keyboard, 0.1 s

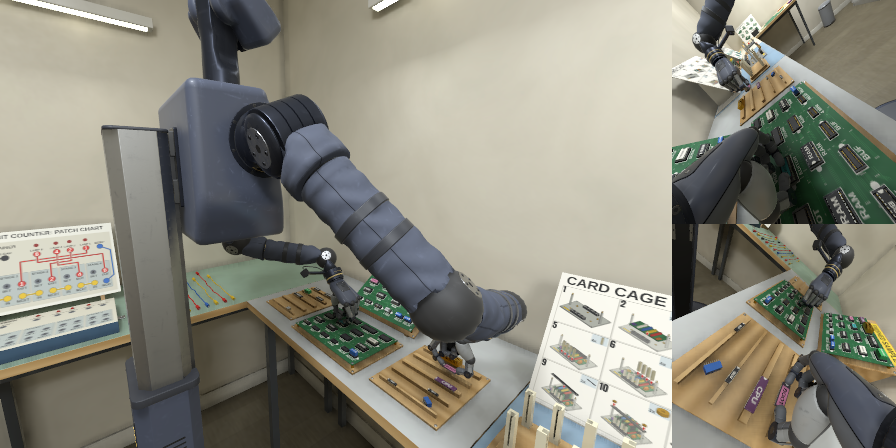R 274 478 653, 0 100 0, -63 0 78, 18, tips 17 23 107, 17 69 108, 7 44 67, -10 41 60, -21 40 54. L 22 492 906, 2 100 -1, -63 2 78, 3, tips 18 -33 103, 19 -59 104, 6 -43 72, -10 -40 64, -21 -39 58. Base. Camera 506, 0 18 98, 100 0 0

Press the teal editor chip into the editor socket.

R> x15 L> f2 x3 middle 0 0 -2 ring 0 0 -2
